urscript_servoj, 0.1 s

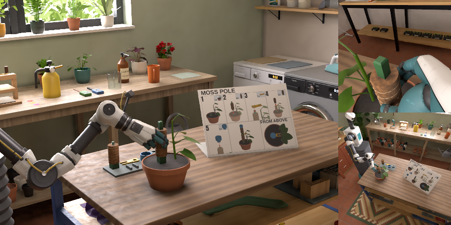R joints 29 31 98 -6 -82 97, 561 -497 1032, 69 2 -72, 5 -100 2, 36, tips 18 21 124, 24 73 125, 6 71 125, -10 43 56, -22 42 51. Torso joints 328. Base. Camera -529 -1811 1636, 63 73 -28, 75 -66 -2
servoj([0.5063, 0.5404, 1.7029, -0.1113, -1.4344, 1.6888])
rq_move(160)
set_thumb([0.018, 0.021, 0.124])
set_index([0.024, 0.073, 0.125])
set_middle([0.006, 0.071, 0.125])
set_ring([-0.010, 0.043, 0.056])
set_little([-0.022, 0.042, 0.051])
set_torso([0.328])
set_base([0.000, 0.000, 0.0000])

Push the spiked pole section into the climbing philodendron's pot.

servoj([0.4928, 0.5321, 1.6792, -0.1146, -1.4154, 1.6931])
rq_move(199)
set_thumb([0.021, 0.064, 0.105])
set_index([0.021, 0.049, 0.118])
set_middle([0.005, 0.050, 0.117])
set_ring([-0.011, 0.042, 0.056])
